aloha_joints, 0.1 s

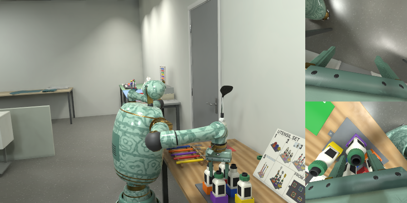R joints 95 125 -74 108 -122 117 79, 227 -617 944, 1 0 -100, -73 69 0, 58. L joints 108 34 75 94 40 128 5, 195 677 965, 0 0 -100, 0 100 0, 110. Torso joints 208. Base. Camera -457 -1651 1502, 34 93 -16, 94 -35 -5
[1.890, 0.594, 1.312, 1.643, 0.698, 2.233, 0.091, 1.00, 1.653, 2.179, -1.291, 1.891, -2.123, 2.051, 1.373, 0.53, 0.208, 0.000, 0.000, 0.000]

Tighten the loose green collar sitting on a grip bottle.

[1.889, 0.594, 1.312, 1.643, 0.698, 2.233, 0.091, 1.00, 1.653, 2.179, -1.292, 1.892, -2.124, 2.049, 1.373, 0.62, 0.208, 0.000, 0.000, 0.000]
